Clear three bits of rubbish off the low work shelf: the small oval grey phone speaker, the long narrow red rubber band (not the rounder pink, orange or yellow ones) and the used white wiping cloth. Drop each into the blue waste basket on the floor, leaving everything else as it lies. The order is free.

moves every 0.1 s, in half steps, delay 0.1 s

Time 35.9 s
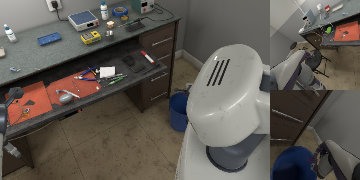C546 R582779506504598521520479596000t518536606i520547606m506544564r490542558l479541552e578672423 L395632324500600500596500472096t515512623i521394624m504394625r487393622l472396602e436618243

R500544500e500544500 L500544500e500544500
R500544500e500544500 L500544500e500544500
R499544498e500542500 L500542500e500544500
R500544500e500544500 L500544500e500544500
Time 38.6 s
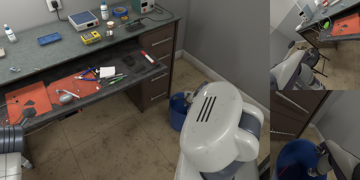C546 R582798506504598521520479596081t516497625i519597627m504587625r487572621l477553603e579690424 L395651324500600500596500472096t515512623i521394624m504394625r487393622l472396602e436638243

Rt499491498i502508498m500517500r501529501l494550500
Rm500511499r501515497l499519495
Ri501503499l500508496
Rl500505497
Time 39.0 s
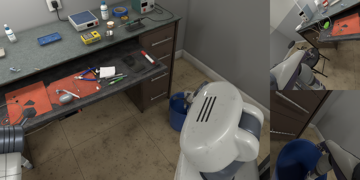C546 R582798506504598521520479596096t515489623i521605624m504604625r488603622l472599605e579690424 L395651324500600500596500472096t515512623i521394624m504394625r487393622l472396602e436638243

hold
hold
hold
hold
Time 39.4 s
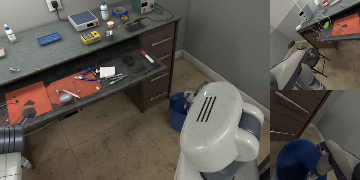C546 R582798506504598521520479596096t515488623i521604625m504606625r488607621l472601604e579690424 L395651324500600500596500472096t515512623i521394624m504394625r487393622l472396602e436638243

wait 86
Re510506492
Re517510486
R500500500e519512485
Re516512484
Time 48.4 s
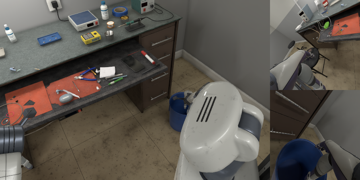C546 R582798506504598521520479596096t515488623i521604625m504606625r488607621l472601604e582691422 L395651324500600500596500472096t515512623i521394624m504394625r487393622l472396602e436638243

Re515514482
Re513516482
Re512518480
Re509518479
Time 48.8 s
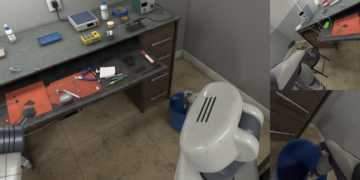C546 R582798506504598521520479596096t515488623i521604625m504606625r488607621l472601604e584694419 L395651324500600500596500472096t515512623i521394624m504394625r487393622l472396602e436638243

Re509520479
Re506520478
Re506522478
Re503522480
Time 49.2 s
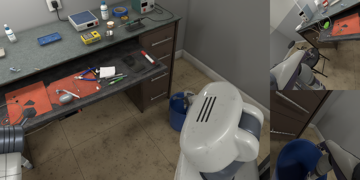C546 R582798506504598521520479596096t515488623i521604625m504606625r488607621l472601604e586698414 L395651324500600500596500472096t515512623i521394624m504394625r487393622l472396602e436638243

Re500522479
Re497522479
Re496522480
Re494522481
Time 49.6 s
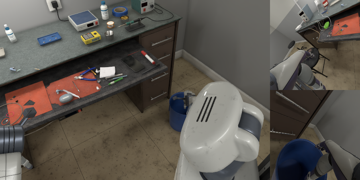C546 R582798506504598521520479596096t515488623i521604625m504606625r488607621l472601604e586703410 L395651324500600500596500472096t515512623i521394624m504394625r487393622l472396602e436638243

R500500500e492522482
Re489522481
Re488522482
Re486522483
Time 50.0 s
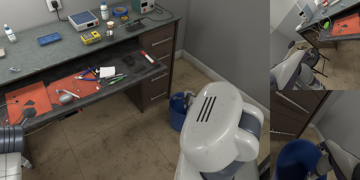C546 R582798506504598521520479596096t515488623i521604625m504606625r488607621l472601604e584707406 L395651324500600500596500472096t515512623i521394624m504394625r487393622l472396602e436638243

Re485520485
Re482520485
Re481520486
Rt500506501i500498500m500496500r500495500l500496502e482518487
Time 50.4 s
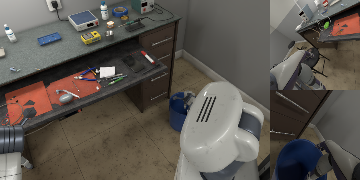C546 R582798505504598521520479596096t515488623i521604625m504606625r488607621l472601604e581710404 L395651324500600500596500472096t515512623i521394624m504394625r487393622l472396602e436638243

R500488491499498498500t500517501i500489500m500488500r500487500l500489505
R497472481499496498500t500516501m500487500r500487500l500489505
R495456466500492500500t500513500i500492499m500488500r500487500l500489503
R492444456498490501500t500513500i500491499m500488500r500487500l500488501
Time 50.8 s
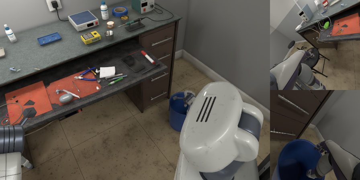C546 R581792502504598521517479596074t515504624i521592625m504593625r488593621l473589609e587713396 L395651324500600500596500472096t515512623i521394624m504394625r487393622l472396602e436638243

R491432446497488499500t500514500i500488500m500488500r500487500l500489500
R487422439497484499500t500507500i500487500m500488500r500488500l500497499
R486416434498484501500t500504500i500494500m500490500r500495500l500498500
R486414434497484502500t500502500i500495500m500495500r500495500l500499500
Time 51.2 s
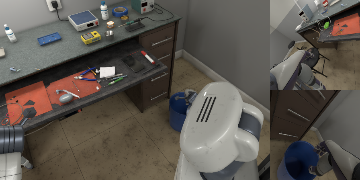C546 R579777490503598520507480598049t515515624i521579625m504579625r488578621l473580609e604708382 L395651324500600500596500472096t515512623i521394624m504394625r487393622l472396602e436638243

R486414433496482500500i500496500m500496500
R486414434496482500500i500498500m500499500r500498500
R485414435496484500500t500501500i500498500m500499500e553452455
R481414437496484500500t500503500e534472447
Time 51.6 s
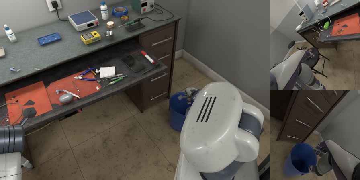C546 R576758476501598518496482598044t515517624i521576625m504576625r488576621l473578609e617698372 L395651324500600500596500472096t515512623i521394624m504394625r487393622l472396602e436638243

R478412439498482501500t500501500e518492442
R477410442498482501500e506504444
R474410446497482499500e504500457
R471408448496482500500e516480475
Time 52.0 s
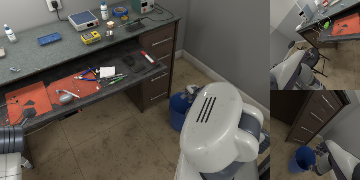C546 R571740463499599517483483597042t515519624i521575625m504576625r488576621l473578609e619697361 L395651324500600500596500472096t515512623i521394624m504394625r487393622l472396602e436638243

R468408451496482500500e521472488
R466408455496484500500e505494493
R462408457497484499500e491512500
R459408459497484499500e483522514
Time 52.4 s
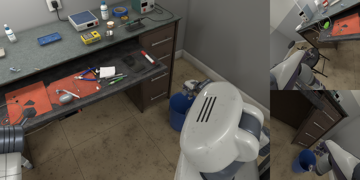C546 R564720453498599515472485595042t515518624i521575625m504576625r488576621l473578609e621695359 L395651324500600500596500472096t515512623i521394624m504394625r487393622l472396602e436638243

R456408462496482500500e474532535
R454406466497482502500e471530555
R451406470497484502500e474518576
R449408474497484499500e487492592
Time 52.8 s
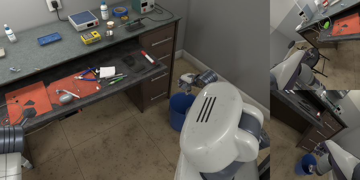C546 R555701446496599513460487591042t515518624i521575625m504576625r488576621l473578609e616700368 L395651324500600500596500472096t515512623i521394624m504394625r487393622l472396602e436638243

R444408476497482499500
R437410482496482500500
R429416487496482500500
R422422491496482500500
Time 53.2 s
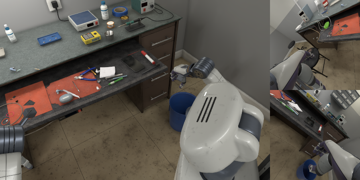C546 R542682441495599510449489585042t515518624i521575625m504576625r488576621l473578609e614692392 L395651324500600500596500472096t515512623i521394624m504394625r487393622l472396602e436638243

R414430497497486499500
R410440506497494499500
R402452513496500497500
R397460520495506498500
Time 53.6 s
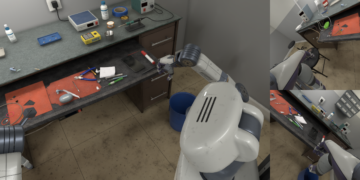C546 R523670442496600508444491582042t515518624i521575625m504576625r488576621l473578609e603677417 L395651324500600500596500472096t515512623i521394624m504394625r487393622l472396602e436638243

R396470528496508500500e431412582
R398480531497508499500e431414566
R399490536497508499500e430426555
R396496539497508499500e423436547
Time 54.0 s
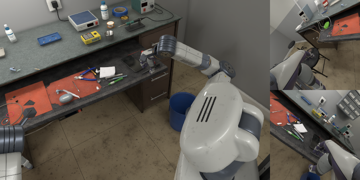C546 R502665448497600504449495586042t515518624i521575625m504576625r488576621l473578609e588659433 L395651324500600500596500472096t515512623i521394624m504394625r487393622l472396602e436638243

R397498541499508498500
R397498541499508498500
R400498542498506501500
R396500544498506501500
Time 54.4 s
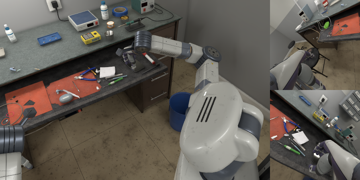C546 R480664457499600502453497588042t515518624i521575625m504576625r488576621l473578609e571645440 L395651324500600500596500472096t515512623i521394624m504394625r487393622l472396602e436638243

R398506543498506501500
R399512540500506500500e414430502
R403522540497508499500e415432495
R411528538497510499500e414438488
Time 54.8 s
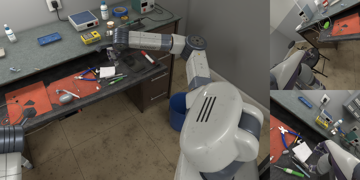C546 R459666465500600501458500591042t515518624i521575625m504576625r488576621l473578609e553630441 L395651324500600500596500472096t515512623i521394624m504394625r487393622l472396602e436638243

R438546528e437460489
R468556516e469482494
R490554508
R499544503
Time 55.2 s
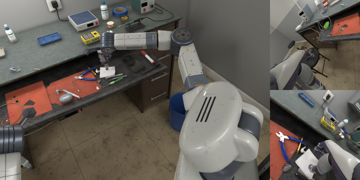C546 R450675469501600500461501592042t515518624i521575625m504576625r488576621l473578609e544624439 L395651324500600500596500472096t515512623i521394624m504394625r487393622l472396602e436638243

R500528500e497498499
Re498490497
R500500500
hold
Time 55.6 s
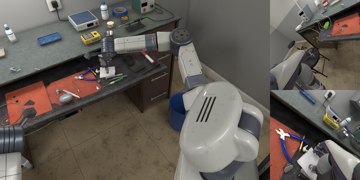C546 R450680469500600500460500592042t515518624i521575625m504576625r488576621l473578609e543624439 L395651324500600500596500473096t515512623i521394624m504394625r487393622l472396602e436638243

hold
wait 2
R499502498
R500506496
R500508496
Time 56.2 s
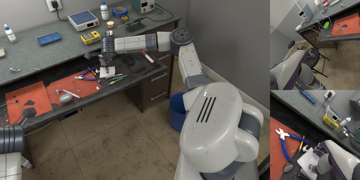C546 R450681469500600500460500592042t515518624i521575625m504576625r488576621l473578609e543624439 L395651324500600500596500472096t515512623i521394624m504394625r487393622l472396602e436638243

R501510497
R500510500
R500510500
R500510500
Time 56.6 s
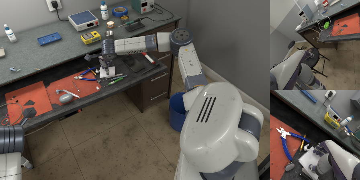C546 R450682469500600500460500592042t515518624i521575625m504576625r488576621l473578609e543625439 L395651324500600500596500472096t515512623i521394624m504394625r487393622l472396602e436638243

R500512500
R500512500
R500500500
hold
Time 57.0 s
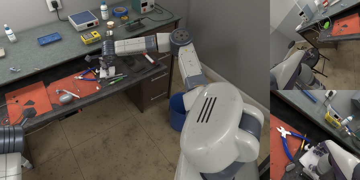C546 R450683468500600500460500592042t514519624i521575625m504576625r488576621l473578609e543625439 L395651324500600500596500472096t515512623i521394624m504394625r487393622l472396602e436638243

hold
Rt501499500
hold
hold
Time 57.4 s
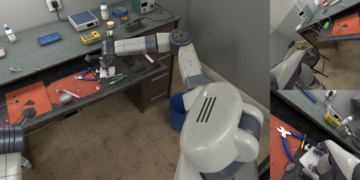C546 R450683468500600500460500592042t515519624i521575625m504576625r488576621l473578609e543625439 L395651324500600500596500472096t515512623i521394624m504394625r487393622l472396602e436638243

R501502502
R501504502
hold
R500504500
Rt500499501
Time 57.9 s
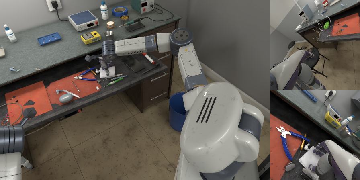C546 R450683469500600500460500592042t515518624i521575625m504576625r488576621l473578609e543625439 L395651324500600500596500472096t515512623i521394624m504394625r487393622l472396602e436638243

hold
hold
Rt500505500i500495500m500495500r500495500l500495500
Rt500506500
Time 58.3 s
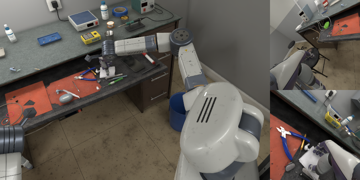C546 R450683469500600500460500592041t515519625i521574625m504575625r488575621l473577609e543625439 L395651324500600500596500472096t515512623i521394624m504394625r487393622l472396602e436638243

R500506500i500495500
Rt500506499i500495500m500495500r500495500l500495500
Rt500506499i500495500m500495500l500495500
R499506503i500495500m500495500r500496500l500495500
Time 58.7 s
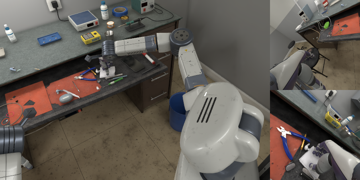C546 R450684468500600500460500592031t515523625i521569625m504570625r488569621l472571609e543625439 L395651324500600500596500472096t515512623i521394624m504394625r487393622l472396602e436638243

R501506502t500505500i500495500m500495500r500496500l500495500
Ri500495500m500495500r500496500l500495500
R501508502t500504500i500495500m500495500r500496500l500495500
Rt500506500i500494500m500495500r500496500l500495500
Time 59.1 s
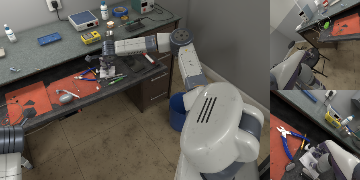C546 R450684468500600500460500592021t515526625i521563626m504563625r488564621l472564609e543625439 L395651324500600500596500472096t515512623i521394624m504394625r487393622l472396602e436638243

Ri500494500m500495500r500496500l500495500
R501508502t500504500i500494500m500495500r500496500l500495500
Rt500502499i500494500m500495500r500496500l500494500
R499508503i500493500m500495500r500496500l500494500
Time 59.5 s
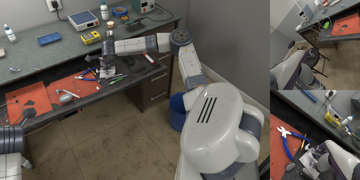C546 R450684468500600500460500592014t515528625i521556626m504557625r488559621l472558609e543625439 L395651324500600500596500472096t515512623i521394624m504394625r487393622l472396602e436638243

Ri500493499m500495500r500496500l500494500
R501506502i500492498m500495500r500495500l501494500
R501506502m500495500r500495500l501495500
Rm500495500r500495500
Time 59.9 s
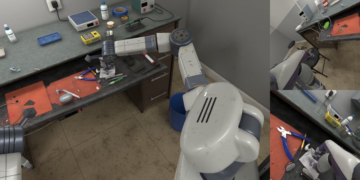C546 R450684468500600500460500592007t515527625i521548625m504551626r488554622l472551610e543625439 L395651324500600500596500472096t515512623i521394624m504394625r487393622l472396602e436638243

R501508502t501509498i499498499m500498499r500493500
Rt503526492i498490496m500495497
Rt505539483i498483491m501492494
Rt505540480i498479489m501491494
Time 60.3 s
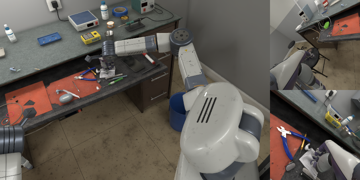C546 R450684468500600500460500592000t514533624i519548625m504548624r488547622l473549609e543625439 L395651324500600500596500472096t515512623i521394624m504394625r487393622l472396602e436638243

Rt506539480i499478488m501490495
hold
Rt505539480i497477488
Rt505540479m502489494
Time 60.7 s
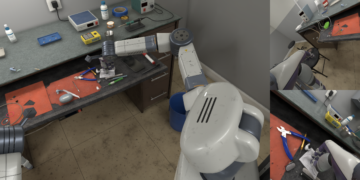C546 R450684468500600500460500592000t515535623i521548625m502547624r488547621l473549609e543625439 L395651324500600500596500472096t515512623i521394624m504394625r487393622l472396602e436638243

Rm503489494
Rt506541479
Rm502488494
R499504503
R499498503
R501488502
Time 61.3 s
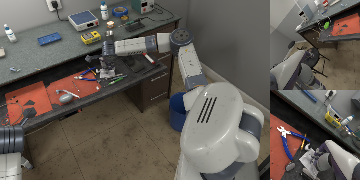C546 R450684468500600500460500592000t515535624i521548625m503547625r488547621l473549609e543625439 L395651324500600500596500472096t515512623i521394624m504394625r487393622l472396602e436638243

R500474500
R500460500
R502450499
R504446500
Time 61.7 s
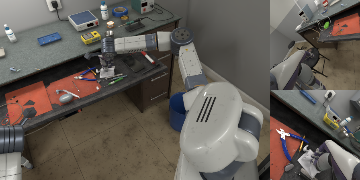C546 R450679469500600500460500592000t515535624i521549625m503547625r488547621l473549609e543623439 L395651324500600500596500472096t515512623i521394624m504394625r487393622l472396602e436638243

R509438500
R515434498
R521438497
R521450497
